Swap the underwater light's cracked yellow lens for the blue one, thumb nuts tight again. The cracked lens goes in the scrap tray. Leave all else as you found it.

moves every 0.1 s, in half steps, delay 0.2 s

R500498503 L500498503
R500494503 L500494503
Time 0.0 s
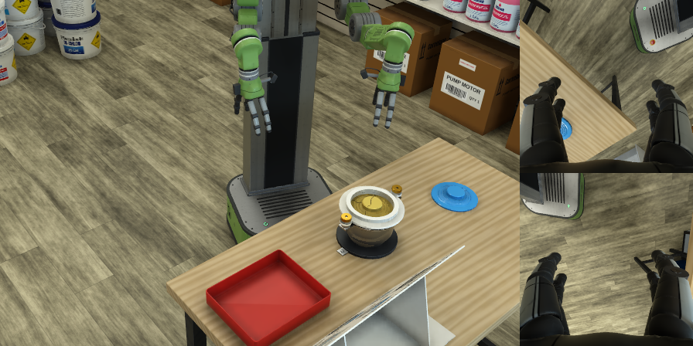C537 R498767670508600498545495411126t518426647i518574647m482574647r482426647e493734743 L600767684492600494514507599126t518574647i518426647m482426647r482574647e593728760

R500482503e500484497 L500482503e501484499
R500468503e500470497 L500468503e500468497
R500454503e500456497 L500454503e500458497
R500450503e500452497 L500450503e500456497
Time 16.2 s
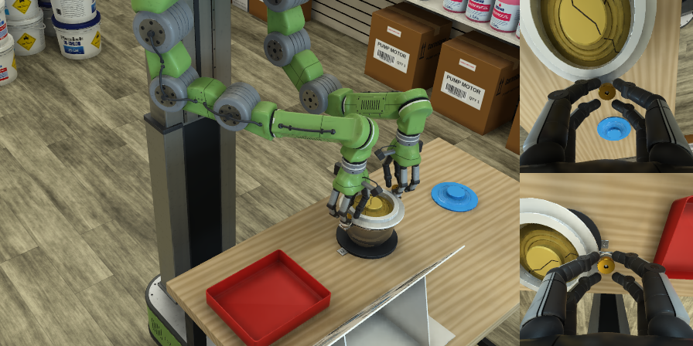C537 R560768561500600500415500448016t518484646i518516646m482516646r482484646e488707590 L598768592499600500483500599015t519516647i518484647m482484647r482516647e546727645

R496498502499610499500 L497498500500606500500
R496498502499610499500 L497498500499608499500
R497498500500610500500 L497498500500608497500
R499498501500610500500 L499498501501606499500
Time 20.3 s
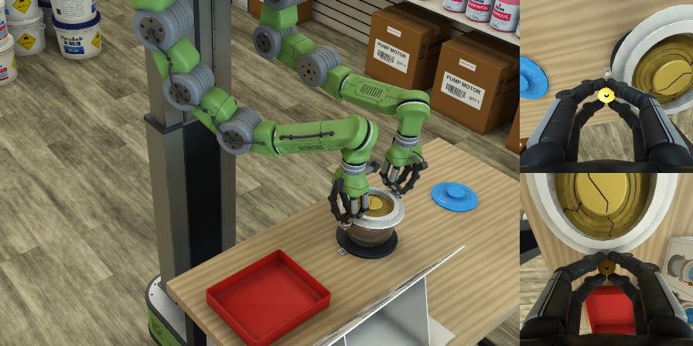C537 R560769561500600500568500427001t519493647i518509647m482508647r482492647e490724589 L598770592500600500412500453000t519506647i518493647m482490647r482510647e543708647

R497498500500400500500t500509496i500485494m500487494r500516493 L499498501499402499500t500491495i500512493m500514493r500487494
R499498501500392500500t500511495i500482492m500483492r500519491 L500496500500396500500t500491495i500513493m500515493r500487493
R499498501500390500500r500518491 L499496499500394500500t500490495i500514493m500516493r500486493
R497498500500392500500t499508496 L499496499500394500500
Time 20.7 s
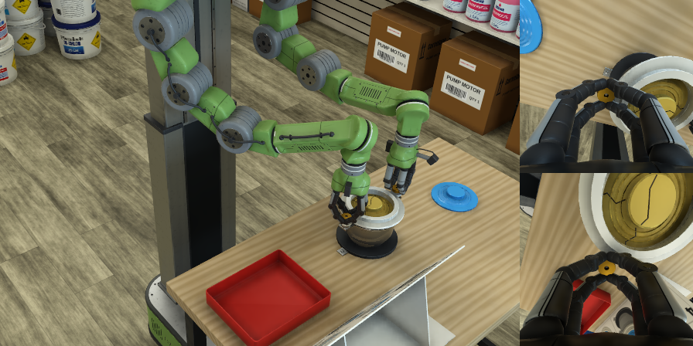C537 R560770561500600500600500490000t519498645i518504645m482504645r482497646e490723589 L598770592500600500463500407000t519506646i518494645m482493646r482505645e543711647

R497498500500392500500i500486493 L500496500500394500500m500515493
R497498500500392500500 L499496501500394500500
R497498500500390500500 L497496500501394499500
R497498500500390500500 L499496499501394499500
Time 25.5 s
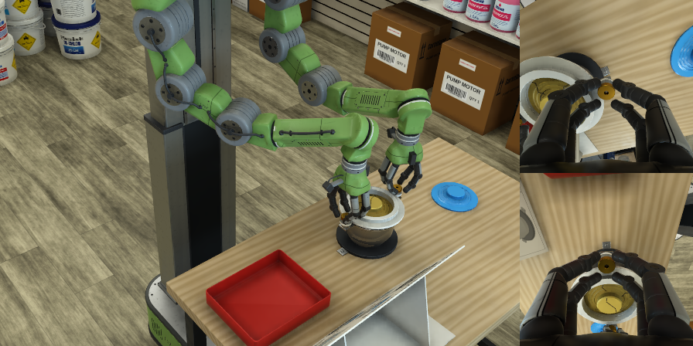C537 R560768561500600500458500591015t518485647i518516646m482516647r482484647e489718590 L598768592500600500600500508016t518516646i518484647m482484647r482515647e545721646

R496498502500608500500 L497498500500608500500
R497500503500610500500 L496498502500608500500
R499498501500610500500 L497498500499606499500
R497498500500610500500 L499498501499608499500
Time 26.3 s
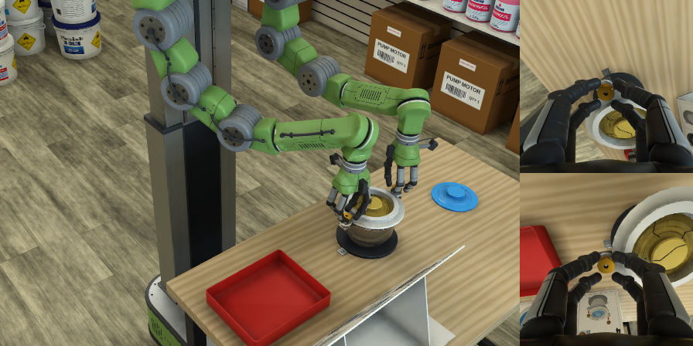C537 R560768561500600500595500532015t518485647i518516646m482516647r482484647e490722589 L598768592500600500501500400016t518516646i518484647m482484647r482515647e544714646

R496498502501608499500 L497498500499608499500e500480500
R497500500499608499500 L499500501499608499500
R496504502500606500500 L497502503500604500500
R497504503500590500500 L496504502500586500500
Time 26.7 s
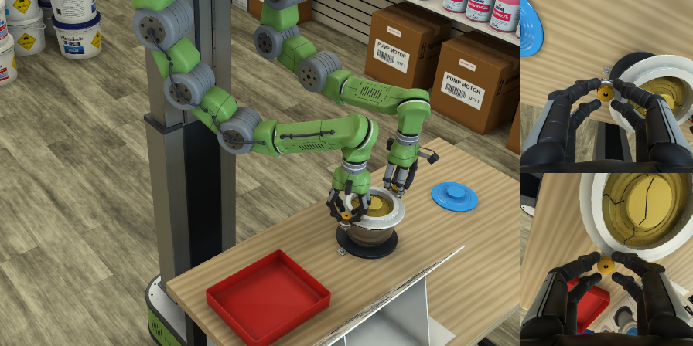C537 R560768561500600500587500451015t518485647i518515646m482516647r482484647e490724589 L598768592500600500427500432016t518516646i518484647m482484647r482515647e543710647

R497502500500566500500 L497502500500564500500
R497502500500534500500 L497500500500534500500
R497498500499512499500
hold
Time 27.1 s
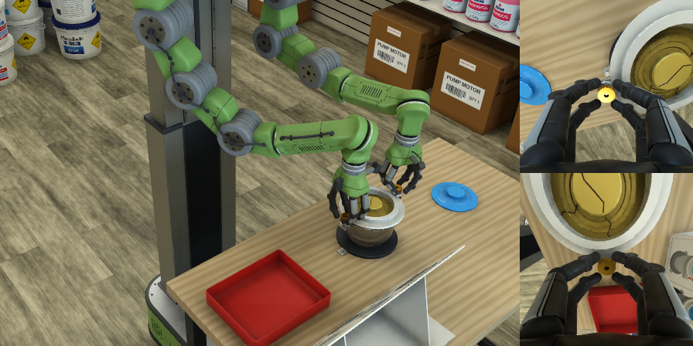C537 R560769561500600500552500415015t518485647i518515646m482516647r482484647e490725589 L598769592500600500403500474016t518516646i518484647m482484647r482515647e543708647

L499498501
Rt500503500i500498500m500497500r500503500 Lt500498500i500503500m500503500r500497500
R497500500500498500500t500505500i500496500m500495500r500505500 Lt500496500i500505500m500505500r500495500
Rt500505500i500496500m500495500r500505500 Lt500496500i500505500m500505500r500495500
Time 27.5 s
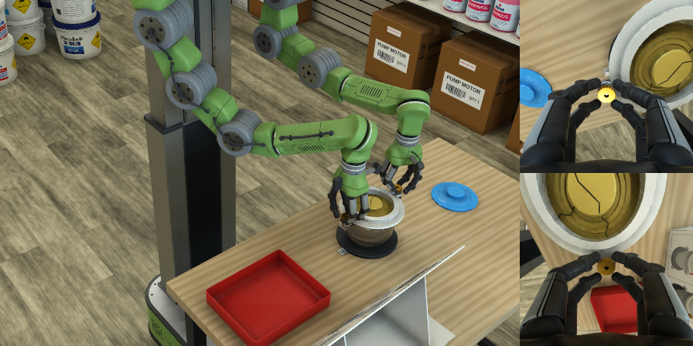C537 R560769561500600500551500414014t518485647i518515646m482515647r482485647e490725589 L598769592500600500403500474015t518515646i518485647m482485647r482515647e544708647

R497498500500496500500t500505500i500496500m500495500r500505500 L496498502501498499500t500496500i500505500m500505500r500495500
R497498500501494499500t500505500i500496500m500495500r500505500 L496498502500494497500t500496500i500505500m500505500r500499500
R497498500501488499500t500500499i500495500m500495500r500505500 L497498500499488499500t500496501i500505500m500505500
R497498500500478500500m500499500r500505500 L497500500500478500500t500496501i500505500m500500499
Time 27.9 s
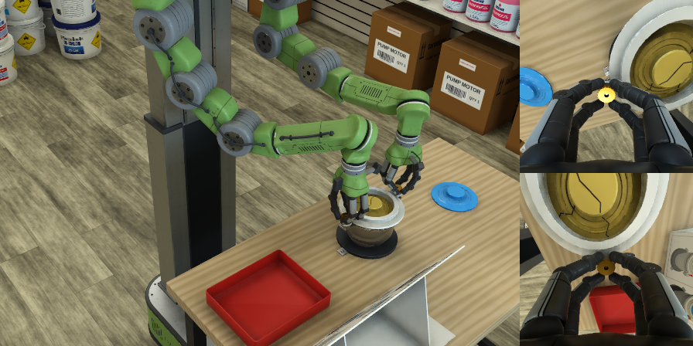C537 R560769561500600500554500416004t518491647i518511646m482510647r482491647e490725589 L598769592500600500404500472003t518510646i518491647m482490647r482511647e543709647

R497498500500458500500i500495500 L497500500500458500500t500495500m500500499
R499498501500438500500t500504499i500496498m500495497r500505497 L497498500500438500500t500496498i500506497m500508497r500493497
R499498501500416500500t500508497i500491495m500488495r500511494 L497498500500418500500t500494496i500510495m500514495r500488495
R497498500500398500500t500512496i500485492m500483492r500517491 L499498501500402500500t500491494i500514492m500517493r500485493
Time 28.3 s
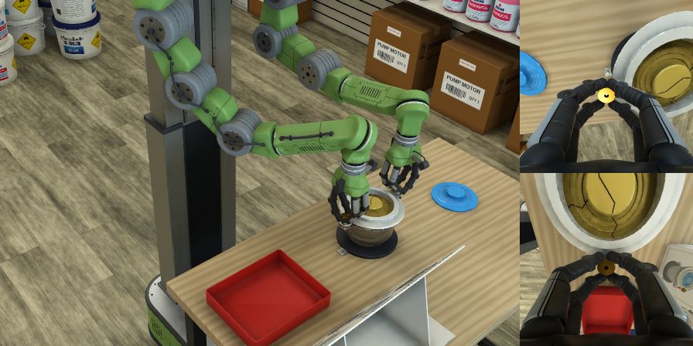C537 R560769561500600500577500436001t518490646i518508647m482508647r482493648e490725589 L598769592500600500417500444000t518507647i518494647m482491647r482510646e543710647

R497498500500392500500t500510495i500485492m500484492r500517491 L497496500500396500500i500514492m500517492r500485493
R497498500500392500500t500509496 L497496500500394500500t500490495i500515492m500516492
R497496500500392500500m500485493 L499496499499394499500m500516492r500486493
R497496500500392500500 L497496500500394500500r500487494
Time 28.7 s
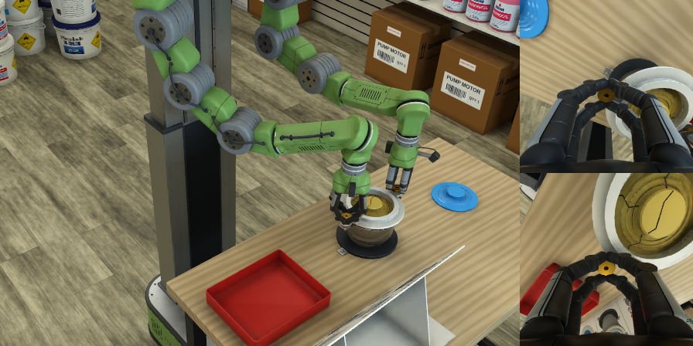C537 R560769561500600500599500511000t519495645i518506645m482505645r482494646e490723589 L598770592500600500480500402000t518507646i518496646m482494646r482506645e544713647

R497498500500390500500 L497496500500394500500
R497498500500390500500 L499496499500392500500
R497496500500392500500 L497496500501392499500
R497498500500392500500 L497496500501394499500
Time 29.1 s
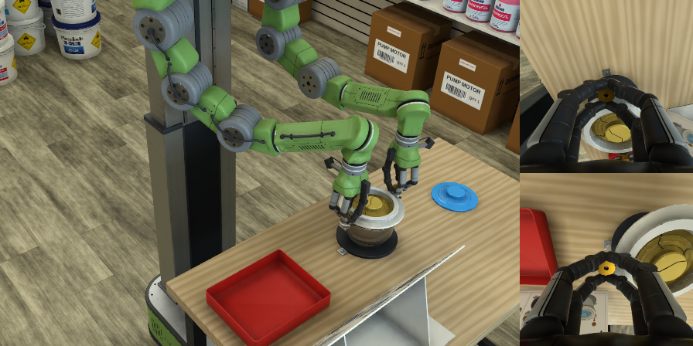C537 R560769561499600500559500581000t519495645i518506645m482505646r482494646e490722589 L598770592500600500558500418000t518507646i518496646m482494646r482505645e544717646

R497498500500392500500e501496499 L497496500500394500500e504506496
R497496500501392499500 L497496500500394500500
R497496500501390499500 L497496500500394500500
R497498500500390500500 L499496499500394500500
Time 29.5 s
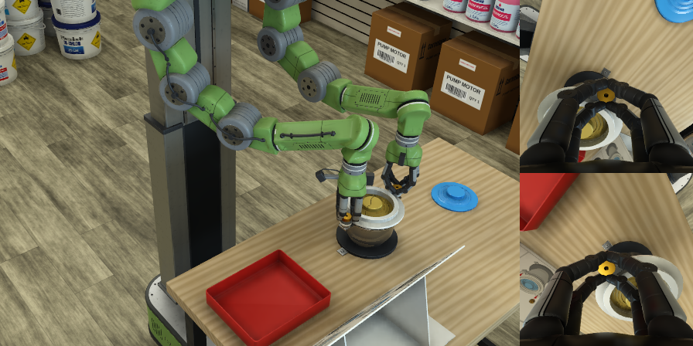C537 R560769561499600500480500598000t519495645i518506646m482505646r482494646e489720589 L598769592500600500599501486000t518507646i518496646m482494646r482505645e544720646

R497498500499392499500 L499496499500394500500
R497496500499392499500r500514493 L497496500500394500500
R497496500500390500500 L499496499500394500500
R497496500500390500500 L499496499500394500500
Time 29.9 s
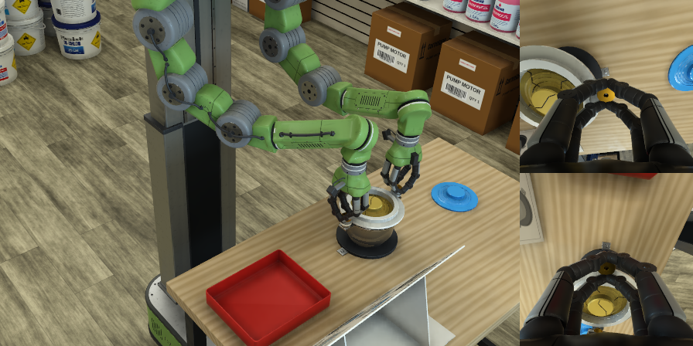C537 R560769561500600500414500552000t519498644i518504644m482503645r482496645e489719590 L598769592499600500579500562000t518507646i518496646m482494646r482506645e545723645

R497496500500392500500 L497496500500392500500
R497498500500392500500 L499496499500394500500
R497498500501392499500t499506497i500488494 L499496499500394500500
R497496500501392499500 L497496500501394499500t500489495
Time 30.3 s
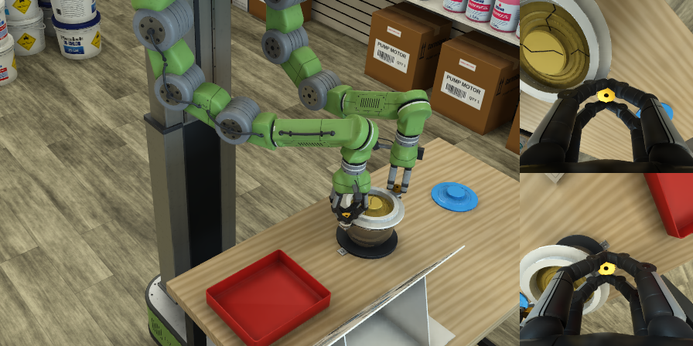C537 R560769561500600500404500471000t519498644i518504644m482503645r482496645e489716590 L598769592499600500509500600000t518507646i518496646m482494646r482506645e545726645

R497496500500390500500 L499496501501394499500
R497498500500390500500m500487493 L499496501500394500500
R499498501500392500500 L497496500499394499500
R499496501500396500500 L497496500499396499500
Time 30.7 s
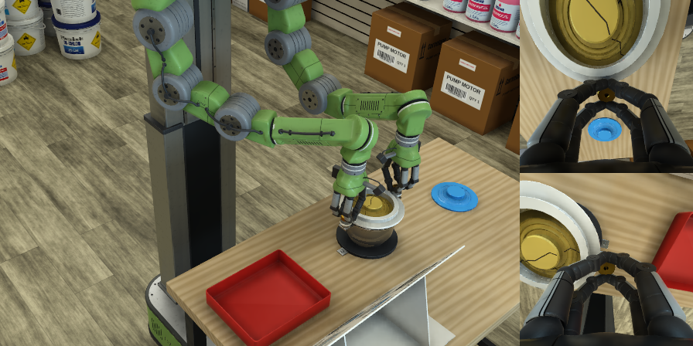C537 R560769561500600500457500410000t519498644i518504644m482502645r482496646e488713590 L598769592500600500434500575000t519507646i518496645m482495646r482506645e546729644

R499498501501412499500r500515492e499468499 L497496500500414500500e503506497
R497498500501434499500 L497498500500436500500
R497498500500464500500 L497496500500466500500
L497496500500490500500
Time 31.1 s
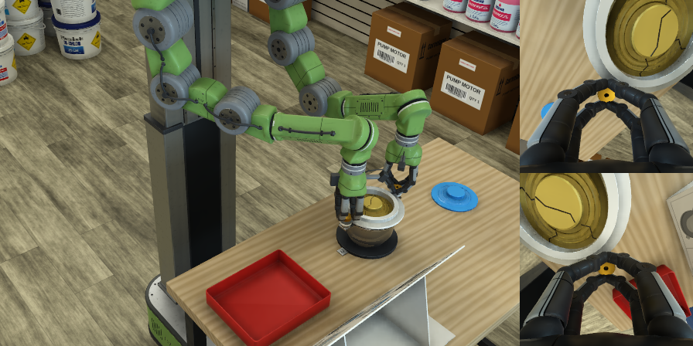C537 R560769561500600500522500402000t519498644i518504645m482502645r482496645e488708590 L598769592500600500402500519000t519507646i518496645m482494646r482506645e546730644

Rt499503499i500493497m500492496r500510496 Lt500491496i500512494m500513494r500489495
Rt499504498i500491496m500490495r500512494 Lt500493497i500509496m500511495r500491496
Rr500512494 Lt500492497i500510495
R499496501500508500500t499500499i500496498m500496497r500506496 L497496500500508500500t500496498i500505497m500507497r500495498
R497492503500518500500t499493501i500505500m500505500r500496499 L497494500500518500500t500503499i500496499m500497499r500503500
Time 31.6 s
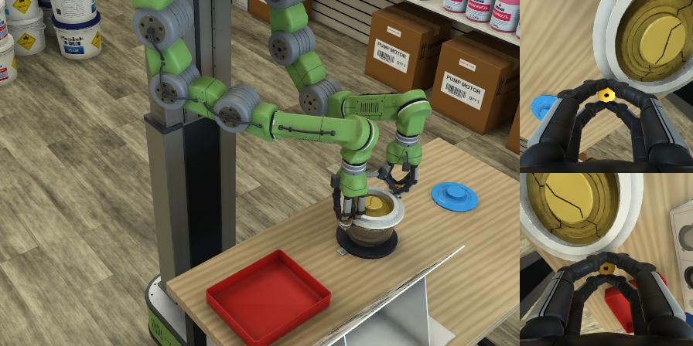C537 R560769561500600500526500404000t519497644i518504645m482502645r482496646e488708590 L598769592500600500401500515000t519507646i518496646m482494646r482506645e546731644

R497492500500536497500t499488502i500511502m500512501r500489501 L497492500500536500500t500508500i500490501m500491500r500509501
R497490500499558499500t500488503i500512502m500513502r500487502 L497490500500558500500i500489501m500490501r500509501
R497492503500584500500t500490502i500512502m500512501r500488502 L496492502500582500500m500491501r500508501
R497498503500602500500t500496501i500505501m500505501 L497498503500600500500m500496500r500504500
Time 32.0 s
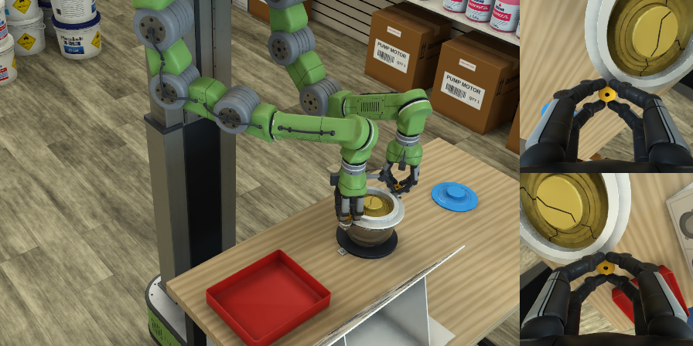C537 R560768561500600500499500400009t518487646i518511646m482512646r482489646e488709590 L598768592500600500409500541010t519514646i518488646m482488646r482513646e546729644

R497500500500608500500t499500500i500501500m500501500r500499500 L499500501500606500500i500499500m500499500r500501500
R497500500500610500500t500502500m500499500r500501500 L500500500500608500500r500499500
R497500500500610500500r500502500 L497498500500608500500
R497498500500608500500m500499500 L496498502500608500500
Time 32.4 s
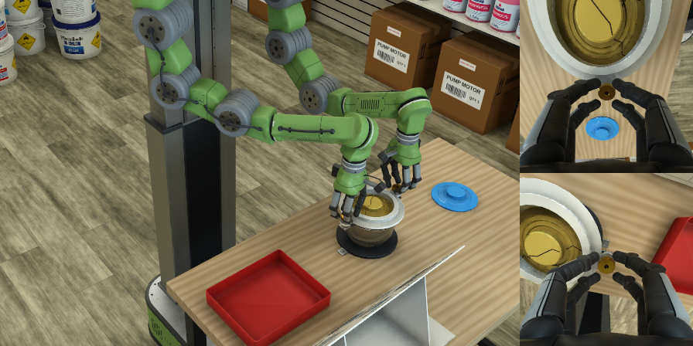C537 R560768561500600500427500432016t518484647i518516647m482517647r482483646e488712590 L598768592500600500465500594015t519515646i518484647m482484646r482516647e546727644

R496498502500608500500 L496498502500608500500
R496498502500610500500 L499498501500608500500
R497498500500610500500 L497498500500608500500
R497498500500610500500 L497498500500610500500
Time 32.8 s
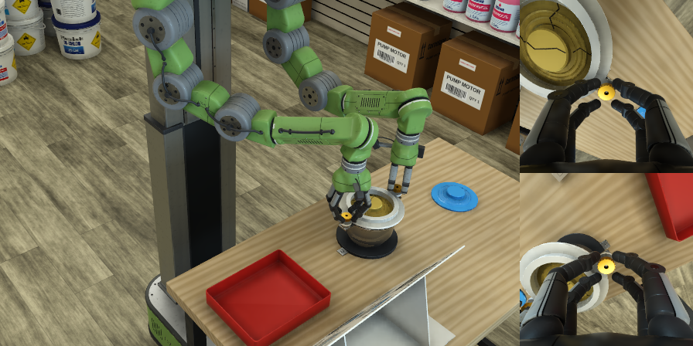C537 R560768561500600500400500508015t518485647i518516646m482516647r482484646e488715590 L598768592499600500545500589015t519515646i518484647m482484647r482516647e545725645

R499498501500610500500 L497498500499610499500
R499498501500610500500 L497498500499608499500
R497500500500610500500 L497498500501608499500
R497498500500610500500 L497498503501608499500
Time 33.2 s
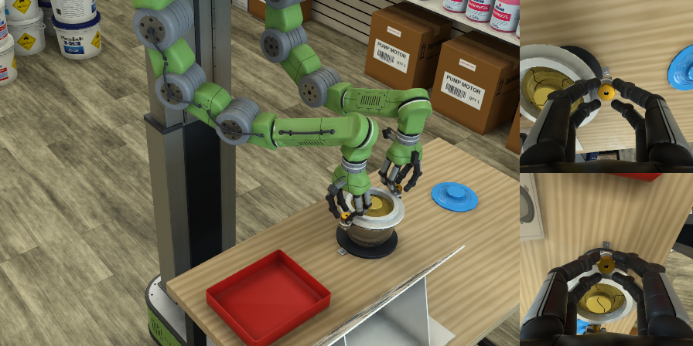C537 R560768561500600500449500586015t518485647i518516646m482516647r482485646e489718590 L598768592499600500599501516015t519515646i518484646m482484647r482516647e545722645

R497498500500610500500 L499496501500608500500
R497498500500610500500 L497498500500608500500
R497498500500608500500 L497498500500608500500
R497500500500608500500 L497498500499608499500
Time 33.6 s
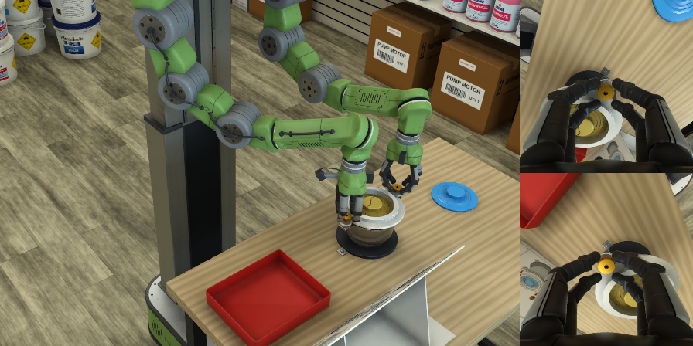C537 R560768561500600500520500598015t518485647i518516646m482516647r482485646e489720590 L598768592500600501584501446015t519515646i518484646m482484647r482516647e544719646

R497498500500610500500 L497498503499608499500
R497498503500610500500 L496498502500608500500
R497498503500610500500 L497498500500608500500
R497498500500610500500 L497498500500608500500
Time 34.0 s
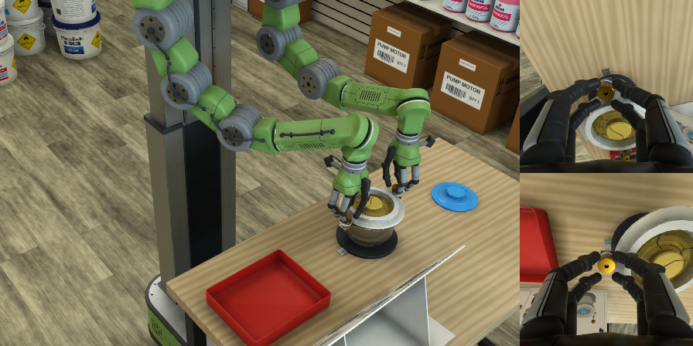C537 R560768561500600500586500551015t518485647i518516646m482516647r482485646e490722589 L598768592500600500518500402015t519515646i518484647m482484647r482516647e544716646

R497500500500610500500 L499498501500608500500
R497498500500610500500 L499498501500608500500
R497500500500610500500 L497500500500610500500
R497502500499606499500 L497502500499606499500
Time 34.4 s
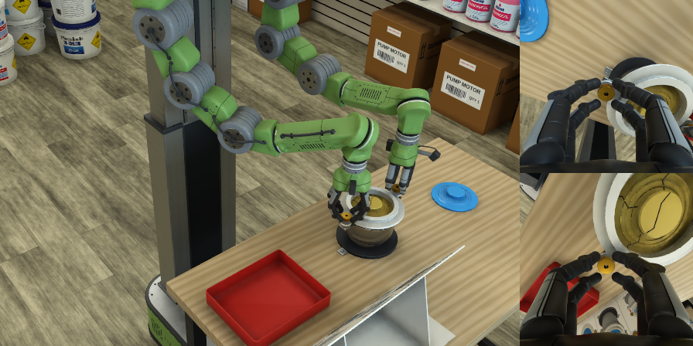C537 R560768561499600500595501470015t518485647i518516646m482516647r482485646e490723589 L598768592500600500439500420015t519515646i518484647m482484647r482516647e544712646

R496504502499588499500 L497502500499586499500
R496504502501564499500e500506500 L496502502500564500500e500468500
R497500500501536499500 L497502503500536500500
hold
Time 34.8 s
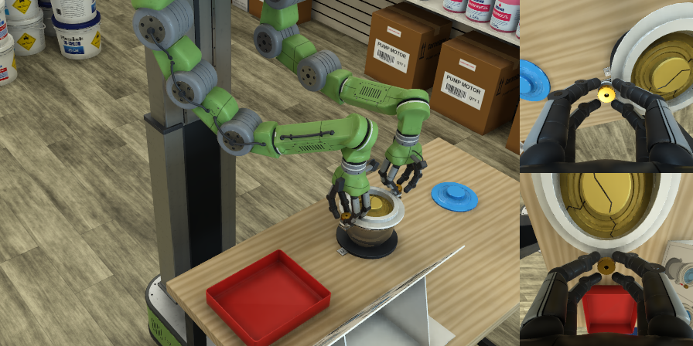C537 R560769561500600500556500417015t518485647i518516646m482516647r482485646e490725589 L598769592500600500403500475015t519515646i518484647m482484647r482516647e543708647

R497500500
L497498500
Rt500503500i500498500m500497500r500502500 Lt500498500i500503500m500503500r500497500
Rt500506500i500495500m500495500r500505500 Lt500495500i500505500m500505500r500495500
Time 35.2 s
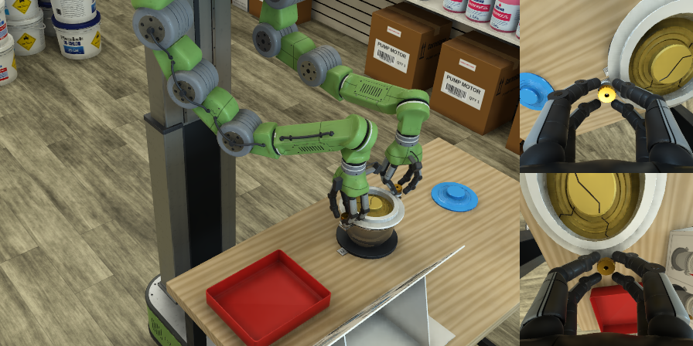C537 R560769561500600501552500414015t518485647i518516646m482516647r482485646e490725589 L598769592500600500402500480015t519515646i518484647m482484647r482516647e543707647

R496498502500498500500m500495500 L497498500500498500500m500505500r500495500
R496498502499496501500t500506500i500495500m500495500r500505500 L497498500500496500500t500495500i500505500m500505500r500494500
R499498501499494501500t500506500i500495500m500495500r500505500 L497498500500494500500t500495500i500505500m500505500r500494500
R499498501500488500500i500495500m500495500r500505500 L499498501500488500500i500505500m500505500r500494500
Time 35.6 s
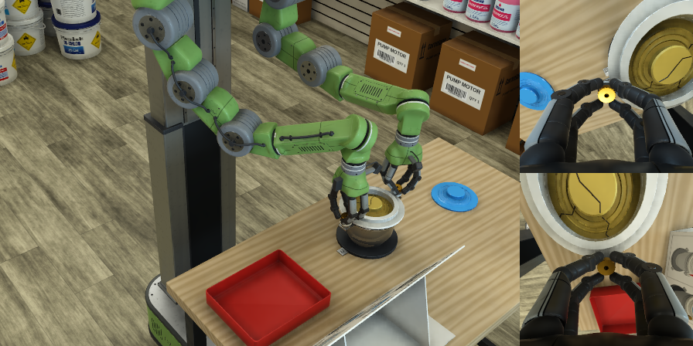C537 R560769561500600500553500415005t518491647i518511647m482511647r482489647e490725589 L598769592500600500402500478005t519510646i518489647m482489647r482511647e543707647

R497498500501478499500i500495500m500495500r500505500 L499498501500478500500t500496500i500505500m500501500r500494499
R497498500500458500500t500502499i500498499m500498499r500502499 L497498500500460500500t500498499i500503498m500505498r500494497
R497500500500438500500t500507497i500491496m500491496r500509496 L497498500500438500500t500494497i500509495m500510495r500489494
R497500500500416500500t500511495i500485493m500486493r500515493 L497498500501416499500t500490495i500513493m500515493r500485493
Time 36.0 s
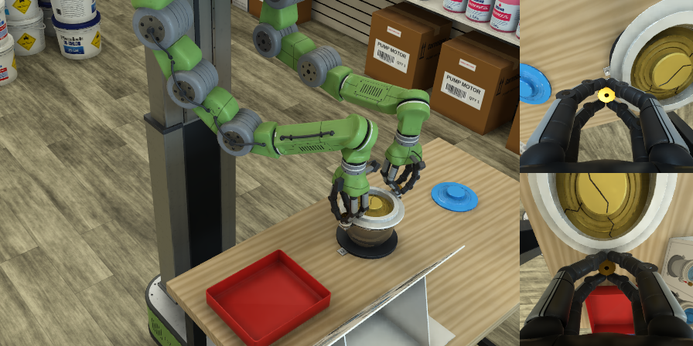C537 R560769561500600500568500427000t519494647i518509647m482507647r482492647e490725589 L598769592500600500408500460000t519507647i518493647m482491647r482507647e543708647

R497498500500400500500t500513493i500482491m500483491r500518491 L499496499501402499500i500512495r500487494
R497496500500392500500t499510495m500484492 L500496500499396499500i500513494m500513494r500487494
R497498500501390499500r500516492 L500496500499392499500t499489495i500515493m500514493r500487493
R499498501501392499500 L500496500500392500500i500516492
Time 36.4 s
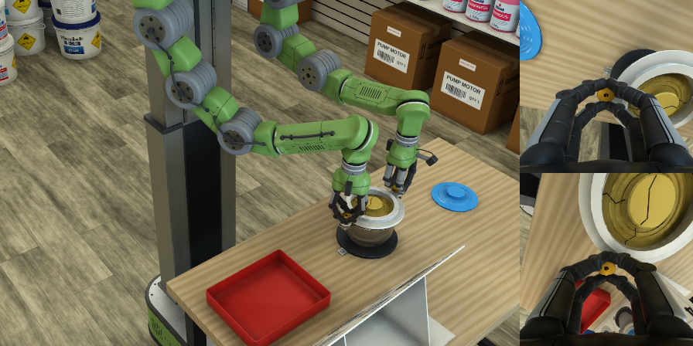C537 R560769561499600500600501490000t519499645i518506646m482505646r482494646e490724589 L598769592500600500456500410000t519506646i518494646m482496645r482502645e543711647

R497496500500392500500 L500496500500392500500r500486493
R497498500500392500500 L499496501500392500500i500514493
R497498500500392500500 L499496501500392500500
R497496500500390500500 L497496500500392500500m500515493
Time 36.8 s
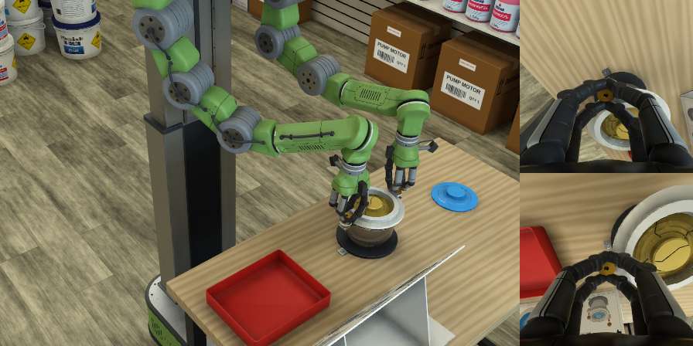C537 R560769561500600500575500567000t519499645i518506646m482505646r482494646e490723589 L598769592500600500536500407000t519504646i518496645m482495645r482502645e544715647

R497498500500390500500 L497496500501394499500
R497498500500392500500 L497496500500394500500
R497498500499392499500 L497496500500392500500
R497498500501392499500 L497498500500392500500t500490495
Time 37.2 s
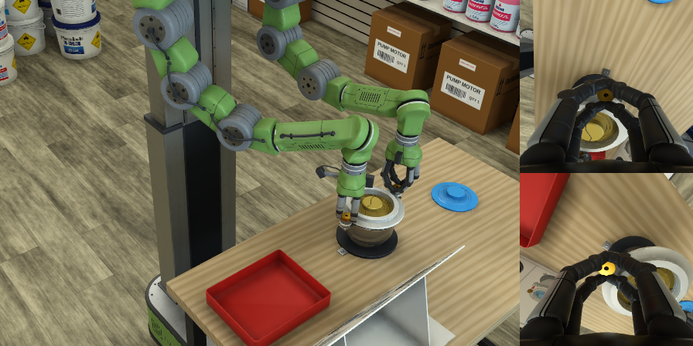C537 R560769561499600500490500600000t519500645i518506646m482505646r482494646e490721589 L598769592500600500596500473000t519504646i518496645m482495646r482502646e544718646

R497498500500390500500 L497498500500392500500i500514493r500486492
R497498500500390500500 L497496500500392500500
R497498500500392500500 L497496500500394500500
R497498500500392500500 L499498499500394500500
